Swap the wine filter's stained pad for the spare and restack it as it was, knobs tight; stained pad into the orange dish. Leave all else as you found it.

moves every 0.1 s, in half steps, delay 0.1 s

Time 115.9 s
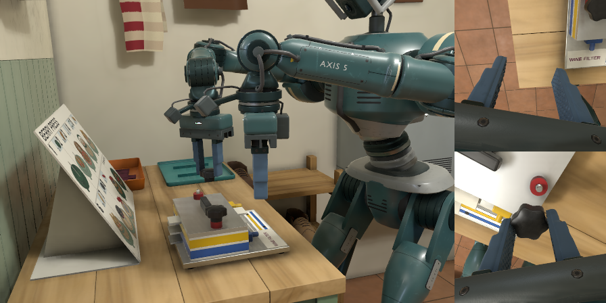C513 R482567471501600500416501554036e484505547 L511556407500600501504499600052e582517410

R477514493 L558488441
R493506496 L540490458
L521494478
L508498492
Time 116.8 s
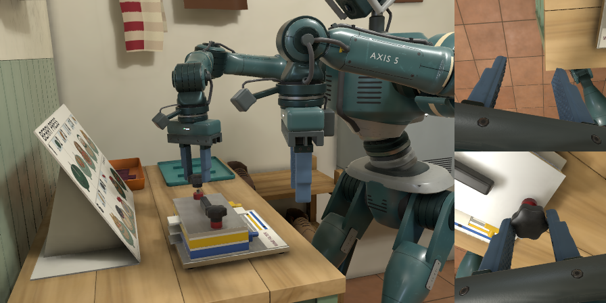C513 R477569470500600500414500552036e485507544 L523553396500600500504500600052e595516404

R502514498
R500514498
R500510500500532500500
R500504500500578500500
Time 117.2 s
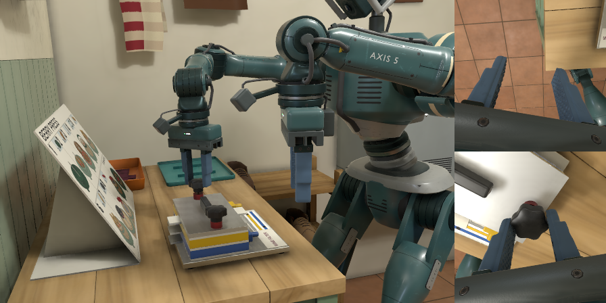C513 R478572470500600500416500554036e485508544 L523553396500600500504500600052e595516404

R500502500500606498500
R500504500500612498500
R500504502502612498500e502488498
R500502502502614498500
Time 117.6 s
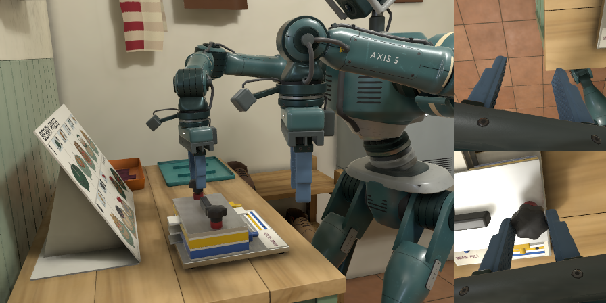C513 R478572470500600499476500597036e485507544 L523553396500600500504500600052e595516404

R500502502502614498500
R500502502503610497500
R499498504503580497500
R499494504502536498500
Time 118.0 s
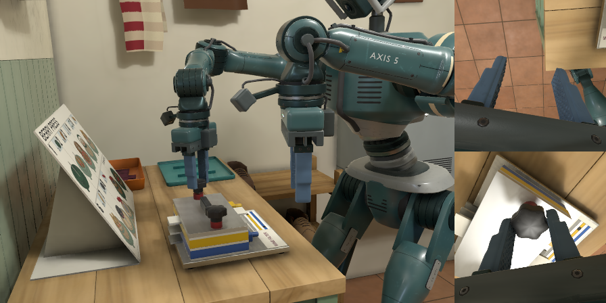C513 R478572469500600499554501584036e485505544 L523553396500600500504500600052e595516404

R499492504
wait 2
R500494502
R500498502502500498510
hold
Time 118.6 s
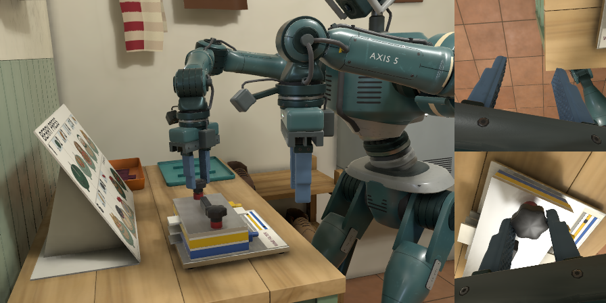C513 R478572469500600499560501580036e485504544 L523553396500600500504500600052e595516404

R502500500
hold
R500498500500500502500
R500484500500500510500
